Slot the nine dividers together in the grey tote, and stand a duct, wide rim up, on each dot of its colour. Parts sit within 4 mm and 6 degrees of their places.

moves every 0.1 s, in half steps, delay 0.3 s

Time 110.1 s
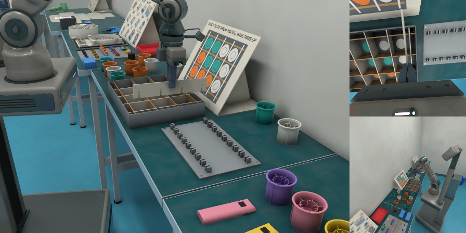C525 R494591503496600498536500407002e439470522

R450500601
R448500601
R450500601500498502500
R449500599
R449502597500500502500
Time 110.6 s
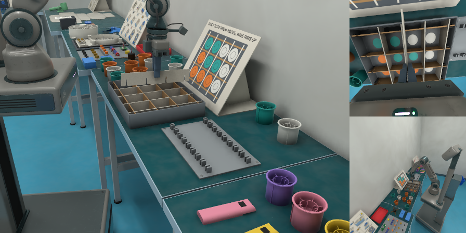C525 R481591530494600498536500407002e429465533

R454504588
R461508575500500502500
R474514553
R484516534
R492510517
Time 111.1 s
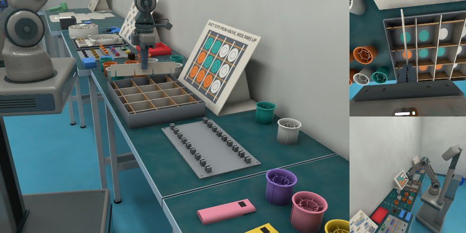C525 R469592554493600497537500407002e421463543

hold
hold
hold
hold
hold
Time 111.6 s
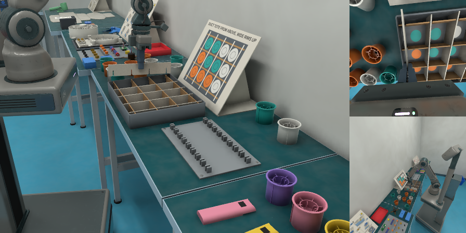C525 R466594561493600497537500407002e421464547

hold
R500510498
R500522498
R504526500498500500500
R508522503
R506516503
R502516500
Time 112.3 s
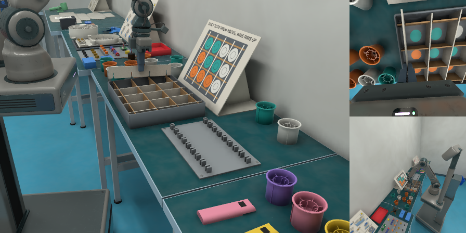C525 R466597560493600497537500407002e422465548

R500518500502500496500
R500522500503500494500
R498528500503500494500
R498534498503500494500
R498532498503500494500
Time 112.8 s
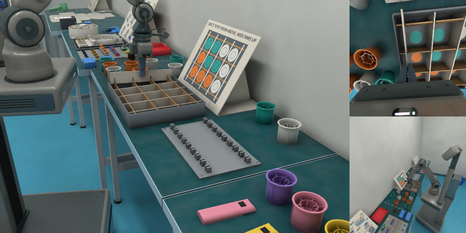C525 R467602560494600497537499407002e426468550

R498526498
R500518498
R500512500500500498500
hold
hold
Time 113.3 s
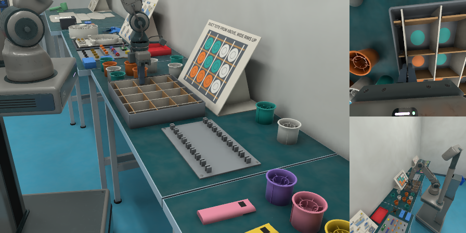C525 R466609560499600499537500407002e430471551

R500502500
hold
R500502500500500500511
hold
hold
hold
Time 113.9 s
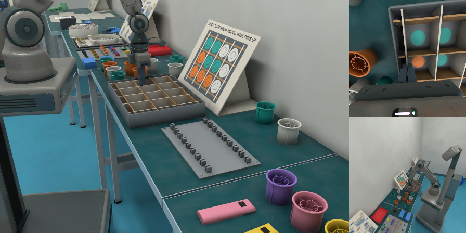C525 R466610560500600499537499407002e430471551

R500478500
R498454504
R495434527500492500500e445466497
R492432553500482500540e442470505
R488450582500476500540e454484520
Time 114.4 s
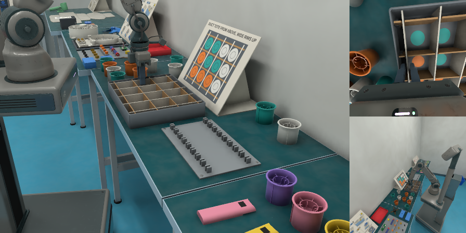C525 R466607560500600499537499407013e430471551

R485474596500474500540e472500532
R485492596500474502526
R488498584500478500500
R491504558500488500500
R492508537500494500500
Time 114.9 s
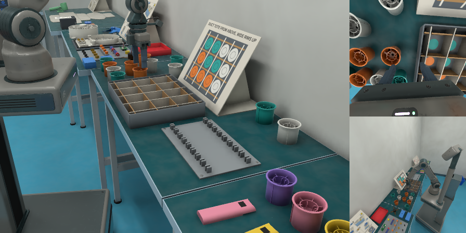C525 R464595578500600499553499415079e418465554

R498506518
R499502506
hold
hold
hold
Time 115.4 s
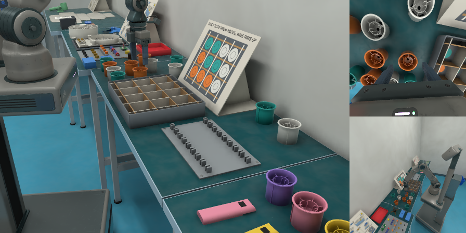C525 R462596590500600499560499420080e417468560

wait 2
R500512498502500500500
R502526498
R502536498
R502536500
R500530500
R500520500
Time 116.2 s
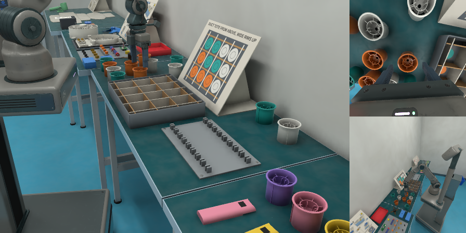C525 R462600589500600500560500420080e419469561

R500510500
hold
hold
R500500500500500500471
hold
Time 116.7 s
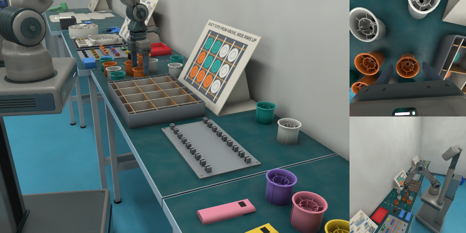C525 R462605589500600500560500420080e422473563

hold
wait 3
R500484498
R500466498500498500500
R500442498500492500500
R501428492500484500500
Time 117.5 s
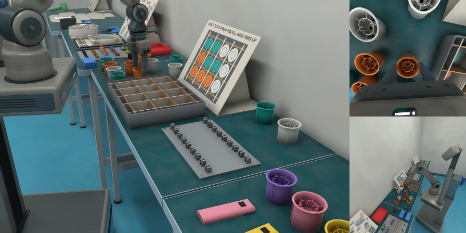C525 R462605589500600500560500420061e422473563

R506426469500474500500
R511436440500468500500
R517460419500466500500
R519480407498466500500
R521496403498466500500
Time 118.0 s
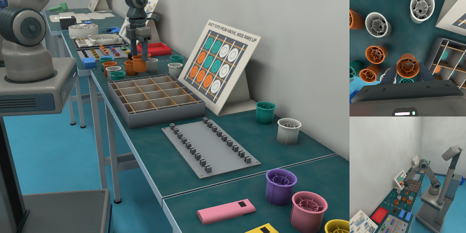C525 R463591587500600500568500427061e416465555

R519504407498466500500
R516508415498472500500
R514510432500480500500
R510514452500488500500
R507516471
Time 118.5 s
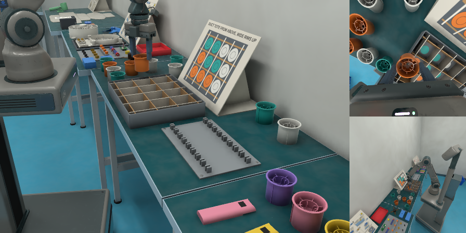C525 R467586564500600500587500451061e416460540

R502510486
hold
hold
hold
hold
